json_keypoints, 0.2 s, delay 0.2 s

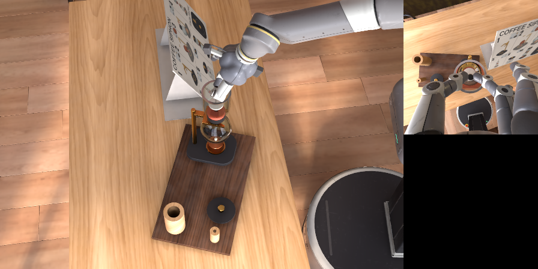R 678 4 348, 40 -11 -91, -21 -98 2, 9, tips 0 -17 175, 30 94 177, 0 15 178, -30 95 176. Camera 666 989 1648, 3 -54 -84, -100 -4 -1
{"arm": {"points": [629.9, 17.0, 457.7, 680.9, 18.4, 348.1, 675.1, -9.6, 348.8], "thumb": [0.0, -17.4, 175.3], "index": [30.3, 94.2, 176.6], "middle": [0.0, 14.5, 177.7], "ring": [-30.3, 94.7, 176.5]}}

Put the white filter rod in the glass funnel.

{"arm": {"points": [629.0, 17.2, 439.7, 679.3, 14.4, 330.3, 675.2, -5.2, 330.7], "thumb": [0.0, -9.5, 172.0], "index": [30.3, 94.1, 176.7], "middle": [0.0, 1.5, 172.4], "ring": [-30.3, 94.4, 176.6]}}
